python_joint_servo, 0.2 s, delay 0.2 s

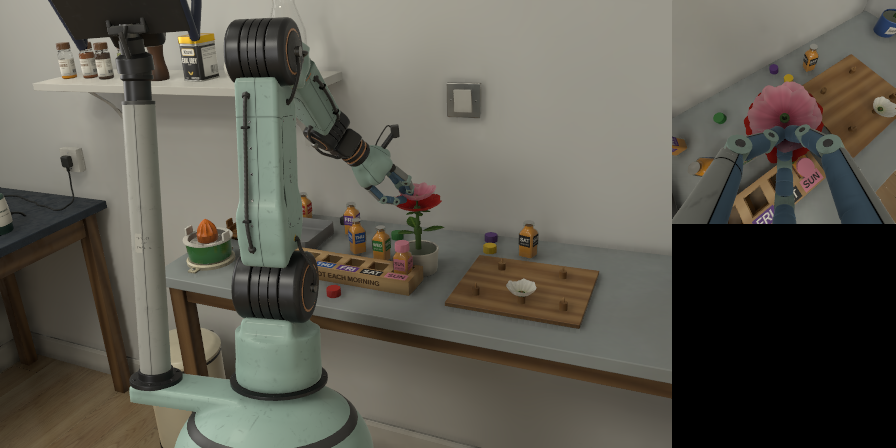R joints -2 -9 127 115 -35 39, 429 -115 197, 49 -50 -71, -87 -34 -36, 2, tips 0 -7 147, 8 4 147, -9 6 147. Torso joints 149. Base. Camera -973 -440 702, 88 31 -37, 30 -95 -7
arm.servo_j([-0.034, -0.160, 2.225, 2.005, -0.612, 0.674])
arm.gripper.move(0.002)
arm.move_thumb(0.000, -0.007, 0.147)
arm.move_index(0.008, 0.004, 0.147)
arm.move_middle(-0.009, 0.006, 0.147)
torso.move(0.149)
base.move(0.000, 0.000, 0.000)

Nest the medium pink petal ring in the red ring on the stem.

arm.gripper.move(0.017)
arm.move_thumb(0.000, -0.015, 0.146)
arm.move_index(0.014, 0.008, 0.146)
arm.move_middle(-0.016, 0.010, 0.146)
